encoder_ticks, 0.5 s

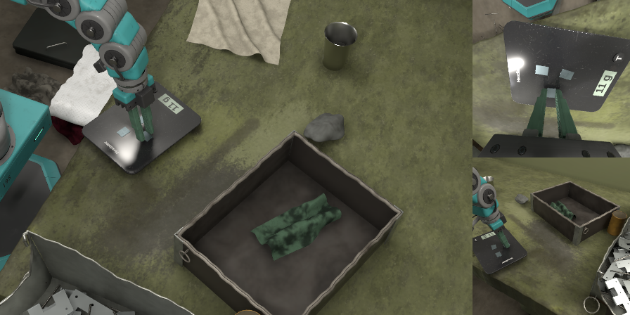R joints -4 0 -4 23 2 24 24, 494 30 38, 20 -8 -98, 34 94 -1, 17. Torso joints 204. Camera 930 -857 1341, -14 56 -81, 93 35 8
2006,2053,2006,2315,2071,2326,2324,17,204

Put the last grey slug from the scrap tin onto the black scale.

2004,2053,2007,2320,2073,2322,2325,0,204
